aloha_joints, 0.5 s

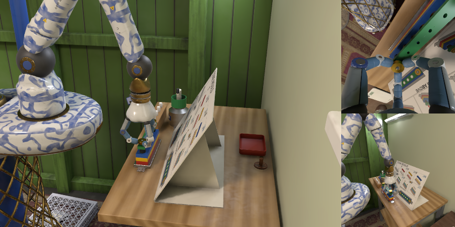R joints 0 26 -1 135 -3 19 -6, 385 -9 81, 1 -2 -100, 99 13 1, 23, tips 0 -20 132, 16 9 131, -17 9 131. Torso joints 577. Base. Camera 647 -1020 669, -15 89 -42, 99 17 0
[-0.004, 0.447, -0.015, 2.350, -0.046, 0.336, -0.099, 0.16, 0.000, -0.020, 0.132, 0.016, 0.009, 0.131, -0.017, 0.009, 0.131, 0.577, 0.000, 0.000, 0.000]

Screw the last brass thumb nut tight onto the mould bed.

[-0.244, 0.461, -0.278, 2.356, 0.312, 0.345, 0.674, 0.05, 0.000, -0.016, 0.129, 0.012, 0.006, 0.128, -0.011, 0.004, 0.126, 0.577, 0.000, 0.000, 0.000]
